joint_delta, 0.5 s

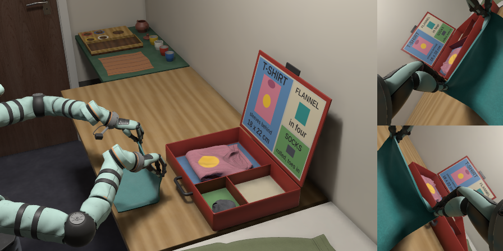R joints 84 55 -56 98 56 -68 66, 697 -120 890, 38 0 -93, 87 34 36, 0, tips 11 36 105, 18 42 105, 3 43 106. L joints 82 51 -52 97 54 -71 66, 697 104 893, 39 0 -92, -87 34 -37, 0, tips 14 -35 106, 18 -44 106, 3 -38 105. Torso joints 123. Base. Camera 291 -1420 1882, 32 80 -51, 92 -38 -2

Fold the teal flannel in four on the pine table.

R458537499623431454598500t508540474i495472483m502484490 L449530508619440452582500t504459473i496528483m502513490 B500500500
